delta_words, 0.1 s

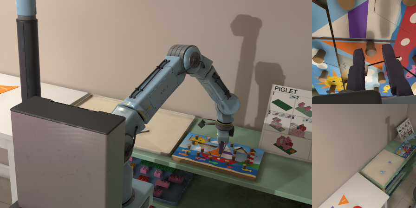R 325 812 1496, 0 100 1, -12 1 -99, 23. Base. Camera 859, 3 39 92, 100 -7 0

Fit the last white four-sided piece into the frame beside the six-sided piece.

R left 11 up 14 away 5 tipaway 0 B500500500
